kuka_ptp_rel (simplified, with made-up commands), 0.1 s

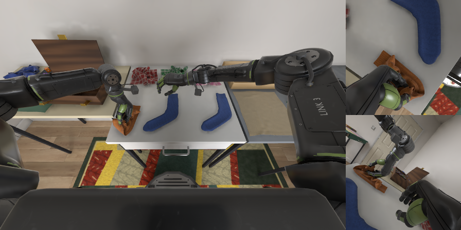R joints 97 21 -127 74 24 35 66, 538 50 863, 5 53 -85, 8 84 53, 21, tips 15 29 124, 21 65 125, 4 65 125, -12 65 122, -27 67 109. L joints 91 49 -102 102 93 -86 30, 386 240 819, -67 26 -70, -64 26 72, 10, tips 15 -32 124, 21 -57 125, 4 -58 125, -13 -52 121, -27 -54 110. Torso joints 331. Base. Head 0 55. Camera 95 1 1292, 57 0 -82, 0 -100 0

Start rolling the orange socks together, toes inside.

R: PTP_REL {A1 -0.10, A2 -0.01, A3 0.02, A4 -0.05, A5 0.00, A6 -0.01, A7 -0.08}
R: GRIP(21.5)
L: PTP_REL {A1 0.23, A2 0.01, A3 -0.38, A4 -0.13, A5 0.11, A6 0.50, A7 0.90}
L: GRIP(8.5)
